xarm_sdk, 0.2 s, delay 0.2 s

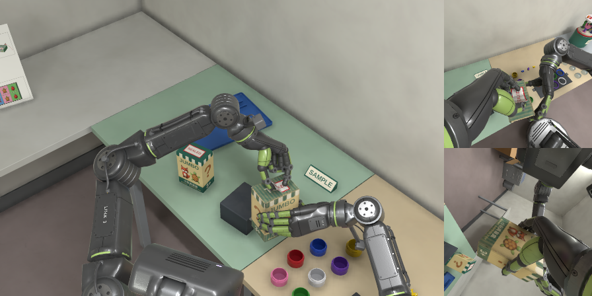R 482 71 313, 23 92 -32, -97 23 -6, 96, tips 18 -13 123, 21 106 124, 4 102 126, -13 102 122, -28 107 100. L 491 90 399, -36 -44 -82, -91 37 21, 14, tips 16 -28 124, 16 -69 125, 6 -43 70, -10 -41 61, -21 -40 56. Base. Camera -316 -367 1396, 57 44 -69, 59 -80 -2
right.set_servo_cartesian([482.1, 71.3, 312.5, -170.0, 71.0, -93.7])
right.set_gripper_position(850)
right.move_thumb(17.5, -13.0, 122.9)
right.move_index(21.5, 105.7, 123.9)
right.move_middle(4.5, 102.4, 126.2)
right.move_ring(-13.0, 101.8, 122.4)
right.move_little(-28.4, 106.9, 100.3)
left.set_servo_cartesian([490.5, 90.1, 399.1, 165.9, -32.2, -104.3])
left.set_gripper_position(120)
left.move_thumb(15.7, -27.9, 123.5)
left.move_index(16.0, -69.5, 124.6)
left.move_middle(6.4, -43.4, 69.8)
left.move_ring(-10.0, -40.6, 61.5)
left.move_little(-21.0, -40.1, 55.7)
base.move(0.0, 0.0, 0.0)

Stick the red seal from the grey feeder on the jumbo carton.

right.set_servo_cartesian([482.0, 71.2, 312.9, -169.9, 71.0, -93.5])
right.set_gripper_position(766)
right.move_thumb(13.5, -1.0, 125.9)
right.move_index(20.9, 98.7, 125.9)
right.move_middle(4.6, 93.6, 126.6)
right.move_ring(-12.0, 99.8, 122.4)
right.move_little(-28.4, 106.9, 100.2)
left.set_servo_cartesian([490.4, 89.9, 398.7, 165.8, -32.2, -104.3])
left.set_gripper_position(80)
left.move_thumb(14.8, -29.8, 123.6)
left.move_index(16.0, -65.5, 124.6)
left.move_middle(6.4, -43.4, 65.6)
left.move_ring(-10.0, -41.6, 57.6)
left.move_little(-21.3, -41.1, 52.2)
